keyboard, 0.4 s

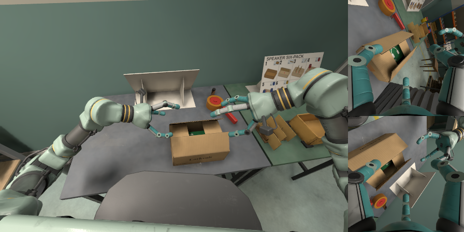R 174 366 302, -71 68 19, -45 -64 62, 118, tips 0 -67 147, 58 33 147, -58 33 147. L -20 425 343, 84 47 26, 45 -88 13, 111, tips 0 64 147, 55 -31 147, -55 -32 146. Base. Head 3 50. Camera 686, 0 77 64, 100 0 0

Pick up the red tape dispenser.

R> d2 L> d2 B 24 -92 12.2
